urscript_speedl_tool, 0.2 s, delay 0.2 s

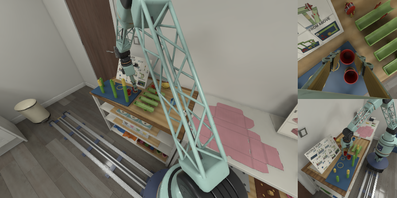R -137 576 793, 17 98 5, 33 -1 -95, 53. Base. Head -20 43. Camera 666, 0 68 73, 100 0 0

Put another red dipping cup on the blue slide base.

speedl(in_tool([-0.001, 0.000, 0.010, 0.00, 0.00, 0.00]), a=5)
rq_move(182)
set_base([0.000, 0.000, 0.00])
set_head([0.00, 0.00])
